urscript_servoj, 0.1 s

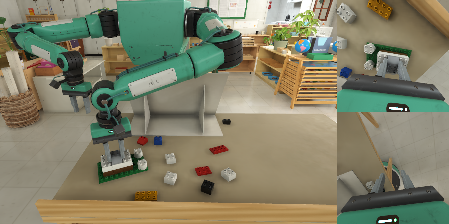R joints 81 53 -99 124 -104 80 70, 449 -220 848, 0 0 -100, 4 -100 0, 46. L joints 83 16 -102 76 86 -75 97, 647 41 806, 1 0 -100, 58 -81 0, 30. Torso joints 609. Base. Camera 1082 336 1211, -86 -23 -45, -25 97 -1
servoj([1.4118, 0.9326, -1.7218, 2.1679, -1.8065, 1.3982, 1.2253]) # right
rq_move(147) # right
servoj([1.4411, 0.2850, -1.7809, 1.3306, 1.4976, -1.3031, 1.6935]) # left
rq_move(184) # left
set_torso([0.609])
set_base([0.000, 0.000, 0.0000])

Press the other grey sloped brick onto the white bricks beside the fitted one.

servoj([1.4109, 0.9327, -1.7223, 2.1677, -1.8078, 1.3973, 1.2254]) # right
servoj([1.4474, 0.2843, -1.7964, 1.3354, 1.5043, -1.2918, 1.6989]) # left
rq_move(159) # left
set_torso([0.610])
set_base([0.000, 0.000, -0.0003])
